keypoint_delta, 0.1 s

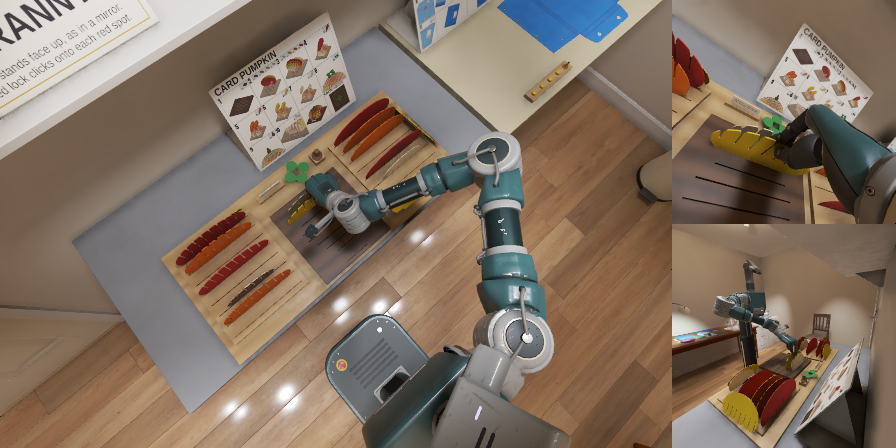R -51 961 364, -15 97 17, -55 -23 80, 0, tips 15 38 125, 24 52 126, 6 55 125, -10 42 56, -22 42 51. Base. Camera 1082, 1 96 28, 100 -1 0

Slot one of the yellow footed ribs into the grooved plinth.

R501501499501501497496499505t500498500i500505501m500502500r500499500l501500500
